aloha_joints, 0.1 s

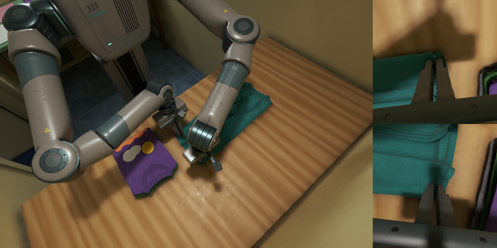R joints 73 24 -99 123 -122 87 104, 469 -51 825, 17 1 -98, -3 -100 -1, 6. L joints 78 4 -97 72 -94 82 67, 613 -57 825, -10 2 -99, -4 -100 -2, 7. Torso joints 728. Base. Camera 804 -192 1540, -43 23 -87, 64 76 -11
[1.366, 0.067, -1.688, 1.256, -1.640, 1.439, 1.164, 0.05, 1.276, 0.425, -1.731, 2.155, -2.129, 1.519, 1.813, 0.05, 0.728, 0.000, 0.000, 0.000]

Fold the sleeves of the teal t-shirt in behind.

[1.394, 0.056, -1.682, 1.263, -1.624, 1.474, 1.180, 0.06, 1.296, 0.448, -1.707, 2.189, -2.103, 1.520, 1.810, 0.03, 0.729, 0.000, 0.000, -0.001]
